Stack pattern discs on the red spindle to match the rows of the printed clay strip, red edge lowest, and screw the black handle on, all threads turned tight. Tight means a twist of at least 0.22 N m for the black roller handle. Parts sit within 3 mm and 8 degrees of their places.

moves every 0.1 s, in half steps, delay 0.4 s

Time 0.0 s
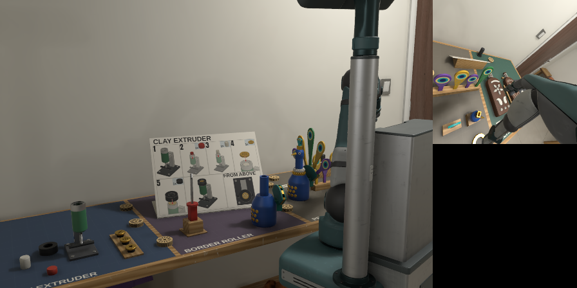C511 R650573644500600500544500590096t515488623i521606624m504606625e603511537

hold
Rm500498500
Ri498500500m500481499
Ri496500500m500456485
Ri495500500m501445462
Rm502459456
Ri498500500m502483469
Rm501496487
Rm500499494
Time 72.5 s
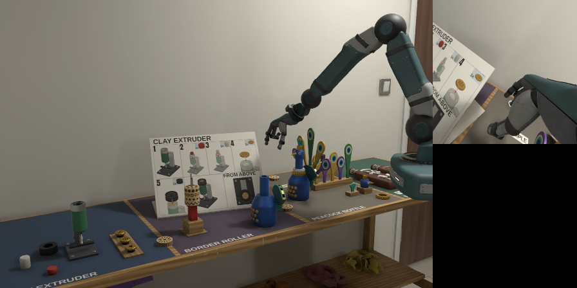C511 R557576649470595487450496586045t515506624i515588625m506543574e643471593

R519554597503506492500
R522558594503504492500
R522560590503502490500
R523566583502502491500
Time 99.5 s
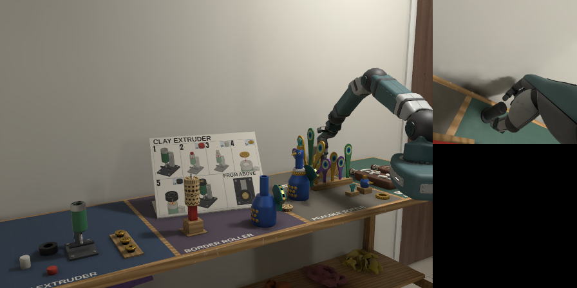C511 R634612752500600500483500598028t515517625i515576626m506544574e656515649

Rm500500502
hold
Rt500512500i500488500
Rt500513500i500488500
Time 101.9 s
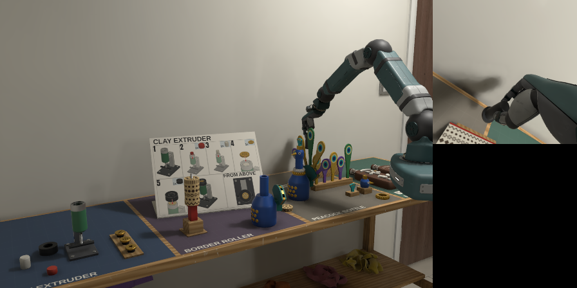C511 R608581726500600501465499594011t516529624i515565625m507545564e649487626

R442468408500482500500t500513497m500500499
R442470408498482499500
R440472407498482499500
R441472405500480500500
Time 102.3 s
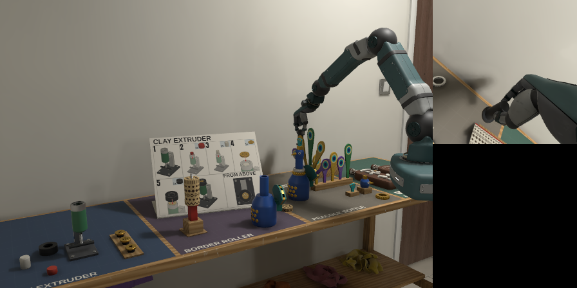C511 R595573707500600500454500589011t516529624i515565625m507545564e648478614

R441472405500480500500
R441474405497480500500
R440476404497480500500
R440478404500478500500
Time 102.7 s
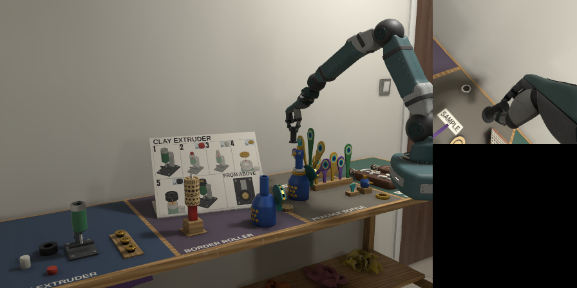C511 R583566687500600500442500581011t515529624i515565625m507545563e648473602

R440478404500476500500
R437482404500478500500
R435484403497478500500
R437486404498476499500
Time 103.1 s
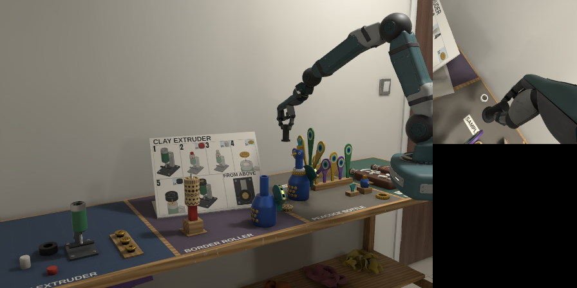C511 R572561667500600500430500572011t515529624i515565625m507545563e650469592

R434488405500476500500
R433490406499478502500
R431492405499478502500
R430494407500478500500
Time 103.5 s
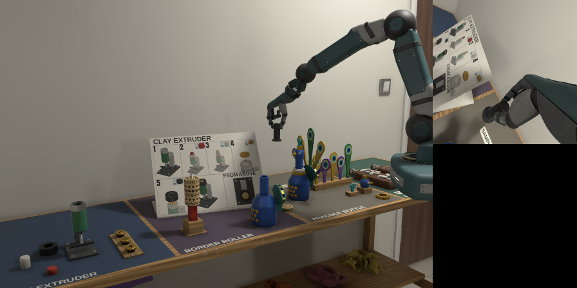C511 R559557648500600500419500558011t515529624i515565625m507545563e650468586

R426496409500478500500
R424498412500478500500
R422500414499480502500
R421500415499482502500
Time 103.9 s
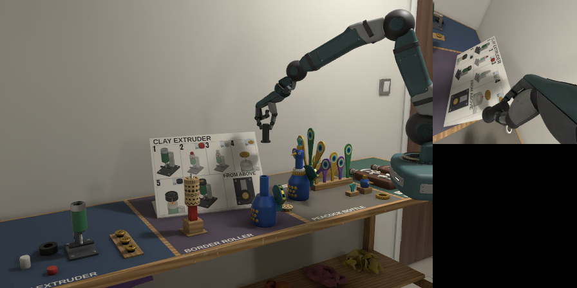C511 R546554628500600500410500543011t515529624i515565625m507545563e647468583

R420502417499482502500
R420502417499482502500
R420502417500484500500
R422502418499484502500
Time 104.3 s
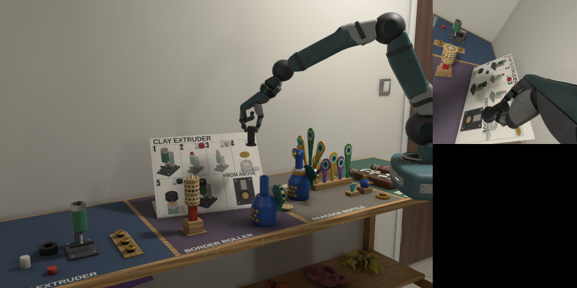C511 R530554610500600500404500528011t515529624i515565625m507545563e638471582

R423502419499484502500
R422502418499486502500
R422506418499486502500
R424510418499486502500
